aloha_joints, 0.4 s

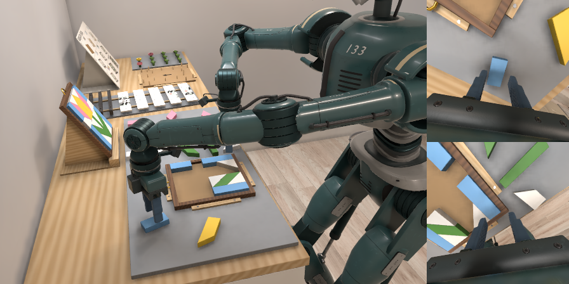R joints 82 53 -96 125 -101 82 99, 358 -183 71, 0 1 -100, -44 -90 -1, 42. L joints 85 -1 -104 33 -81 79 -128, 615 62 56, 0 1 -100, -32 95 1, 42. Torso joints 375. Base. Camera 604 845 645, -16 -87 -47, -98 21 -6
[1.490, -0.017, -1.816, 0.569, -1.416, 1.379, -2.230, 0.38, 1.436, 0.920, -1.676, 2.174, -1.755, 1.434, 1.727, 0.38, 0.375, 0.000, 0.000, 0.000]

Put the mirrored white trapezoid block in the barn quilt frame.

[1.491, -0.016, -1.815, 0.570, -1.416, 1.381, -2.230, 0.38, 1.436, 1.170, -1.735, 2.256, -1.792, 1.378, 0.977, 0.38, 0.374, 0.000, 0.000, 0.000]
